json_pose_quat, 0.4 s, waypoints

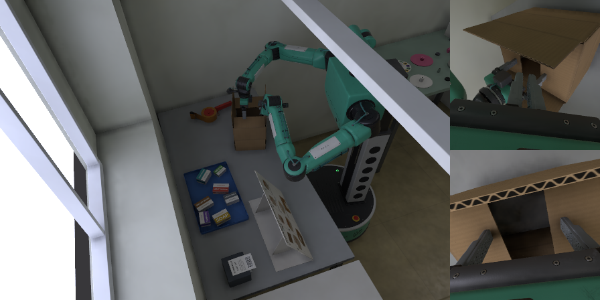R 595 -221 214, 0 -1 -100, -19 -98 1, 110. L 510 -110 327, 18 -68 -71, 34 72 -60, 8. Base. Camera 737 1329 1635, 0 -66 -75, -99 9 -8
{"right": {"position": [0.595, -0.221, 0.214], "rotation": [0.004, 0.996, -0.093, 0.003], "gripper": 0.110}, "left": {"position": [0.510, -0.110, 0.327], "rotation": [0.146, 0.130, 0.916, -0.349], "gripper": 0.008}, "base": [0.000, 0.000, 0.000]}

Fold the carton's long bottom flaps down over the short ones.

{"right": {"position": [0.595, -0.221, 0.211], "rotation": [0.003, 0.995, -0.095, 0.002]}, "left": {"position": [0.445, -0.128, 0.323], "rotation": [0.394, 0.186, 0.870, -0.230], "gripper": 0.009}}
